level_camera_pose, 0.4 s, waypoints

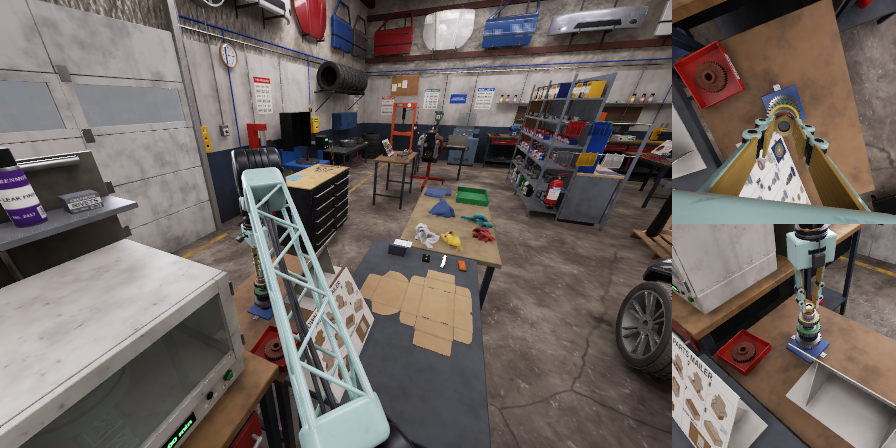R -372 744 1033, 0 100 0, -62 0 78, 36. Camera 989, 0 43 90, 100 0 0
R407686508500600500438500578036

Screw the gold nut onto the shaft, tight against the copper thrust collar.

R407686508500600500441500581056
